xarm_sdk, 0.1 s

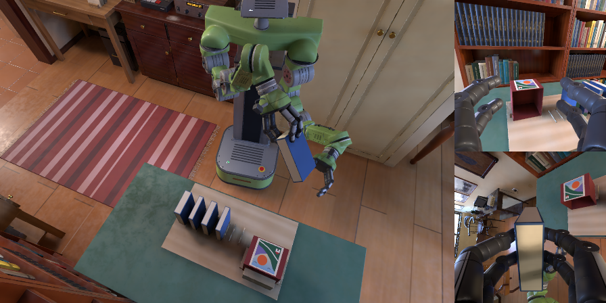R 602 182 533, 55 56 -63, -6 -72 -69, 27, tips 18 -21 146, 18 22 146, -18 22 146, -18 -21 146. L 609 309 282, 91 -42 0, -42 -91 0, 80, tips 18 48 147, 18 -48 147, -18 -48 147, -18 48 147. Base. Camera 1097 122 1199, -51 -14 -85, -24 97 -1
right.set_servo_cartesian([601.8, 182.3, 533.4, -132.1, -21.0, -26.5])
right.set_gripper_position(183)
right.move_thumb(18.4, -21.4, 146.0)
right.move_index(18.4, 21.7, 145.9)
right.move_middle(-18.4, 21.7, 145.9)
right.move_ring(-18.4, -21.4, 146.0)
left.set_servo_cartesian([609.4, 309.5, 282.3, 141.3, -89.7, 13.7])
left.set_gripper_position(539)
left.move_thumb(18.4, 48.1, 146.5)
left.move_index(18.4, -47.8, 147.0)
left.move_middle(-18.4, -47.8, 147.0)
left.move_ring(-18.4, 47.5, 147.0)
base.move(0.0, 0.0, 0.0)

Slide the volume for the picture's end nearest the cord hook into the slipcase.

right.set_servo_cartesian([601.2, 181.6, 514.0, -131.7, -21.0, -26.7])
right.set_gripper_position(83)
right.move_thumb(18.4, 6.7, 132.6)
right.move_index(18.4, -18.0, 123.2)
right.move_middle(-18.4, -17.9, 123.2)
right.move_ring(-18.4, 16.9, 125.0)
left.set_servo_cartesian([608.6, 309.6, 262.1, 156.3, -89.8, -1.3])
left.move_index(18.4, -47.9, 147.0)
left.move_middle(-18.4, -47.9, 147.0)
left.move_ring(-18.4, 47.7, 147.0)
base.move(0.0, 0.1, 0.0)
